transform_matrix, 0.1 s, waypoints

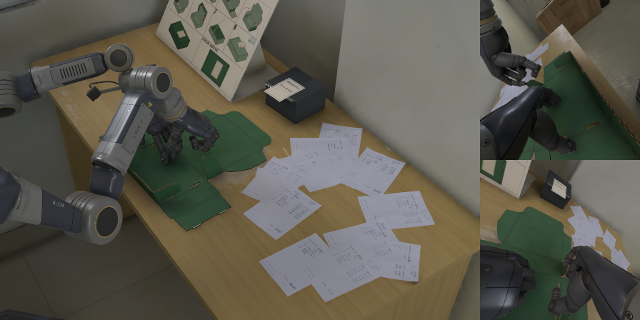R 587 -33 69, -16 4 -99, 96 -24 -16, 29, tips 16 16 107, 16 77 108, 6 44 75, -10 40 66, -22 39 60. L 541 73 16, 1 -1 -100, -18 98 -1, 85, tips 15 3 124, 21 -97 125, 4 -97 125, -12 -97 122, -28 -97 106. Base. Camera 65 -1042 1060, 41 62 -67, 84 -55 0
right matrix: 0.242 0.957 -0.158 0.587 0.970 -0.238 0.042 -0.033 0.002 -0.164 -0.986 0.069; gripper: 0.029; thumb: 0.016 0.016 0.107; index: 0.016 0.077 0.108; middle: 0.006 0.044 0.075; ring: -0.010 0.040 0.066; little: -0.022 0.039 0.060
left matrix: -0.983 -0.182 0.014 0.541 -0.182 0.983 -0.011 0.073 -0.012 -0.013 -1.000 0.016; gripper: 0.085; thumb: 0.015 0.003 0.124; index: 0.021 -0.097 0.125; middle: 0.004 -0.097 0.125; ring: -0.012 -0.097 0.122; little: -0.028 -0.097 0.106
base: 0.000 0.000 0.000

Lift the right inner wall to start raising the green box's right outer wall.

right matrix: 0.439 0.886 -0.147 0.570 0.898 -0.435 0.061 -0.078 -0.010 -0.159 -0.987 0.076; ring: -0.010 0.040 0.067; little: -0.021 0.040 0.059
left matrix: -0.985 -0.173 0.002 0.538 -0.173 0.985 0.019 0.074 -0.005 0.018 -1.000 0.006; thumb: 0.015 0.003 0.125; middle: 0.005 -0.097 0.126; little: -0.028 -0.098 0.106
base: 0.000 0.000 0.001
